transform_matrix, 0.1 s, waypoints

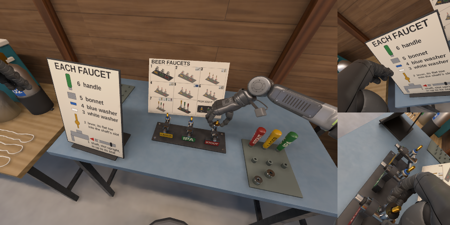R 441 -290 128, -1 -1 -100, 30 95 -1, 26, tips 16 27 124, 24 69 125, 6 68 124, -10 43 56, -22 42 51. L 341 269 423, 0 0 -100, -100 0 0, 96, tips 15 12 123, 21 -106 124, 4 -106 125, -13 -107 122, -28 -104 102. Base. Head -9 45. Camera 71 -14 619, 69 -11 -71, -16 -99 0
right matrix: -0.954 0.299 -0.006 0.441 0.299 0.954 -0.011 -0.290 0.003 -0.013 -1.000 0.128; gripper: 0.026; thumb: 0.016 0.027 0.124; index: 0.024 0.069 0.125; middle: 0.006 0.068 0.124; ring: -0.010 0.043 0.056; little: -0.022 0.042 0.051
left matrix: 0.001 -1.000 0.001 0.341 -1.000 -0.001 -0.003 0.269 0.003 -0.001 -1.000 0.423; gripper: 0.096; thumb: 0.015 0.012 0.123; index: 0.021 -0.106 0.124; middle: 0.004 -0.106 0.125; ring: -0.013 -0.107 0.122; little: -0.028 -0.104 0.102
base: 0.000 0.000 0.000
head: -0.163 0.794

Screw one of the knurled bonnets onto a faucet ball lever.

right matrix: -0.953 -0.303 -0.001 0.441 -0.303 0.953 -0.010 -0.289 0.004 -0.009 -1.000 0.129; thumb: 0.015 0.027 0.124; index: 0.023 0.067 0.125; middle: 0.006 0.067 0.124; ring: -0.010 0.041 0.066; little: -0.021 0.039 0.059
left matrix: 0.001 -1.000 -0.001 0.341 -1.000 -0.001 -0.001 0.270 0.001 0.001 -1.000 0.423
base: -0.001 0.000 -0.001
head: -0.174 0.793
